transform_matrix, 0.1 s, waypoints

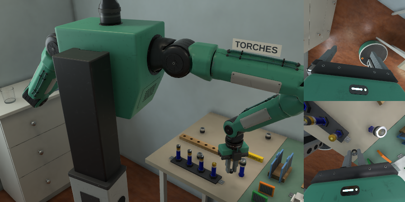R 214 -421 871, 1 0 -100, 60 -80 0, 18. L 453 478 994, 0 0 -100, 0 -100 0, 110. Base. Camera -763 -580 1661, 79 42 -44, 45 -89 -4
right matrix: 0.801 0.598 0.006 0.214 0.598 -0.801 0.001 -0.421 0.006 0.003 -1.000 0.871; gripper: 0.018
left matrix: 1.000 0.000 -0.002 0.453 0.000 -1.000 -0.001 0.478 -0.002 0.001 -1.000 0.994; gripper: 0.110
base: 0.000 0.000 0.000

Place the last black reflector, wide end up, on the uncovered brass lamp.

right matrix: 1.000 0.001 0.005 0.227 0.001 -1.000 0.004 -0.357 0.005 -0.004 -1.000 0.899; gripper: 0.015
left matrix: 1.000 0.000 -0.001 0.453 0.000 -1.000 -0.001 0.479 -0.001 0.001 -1.000 0.993
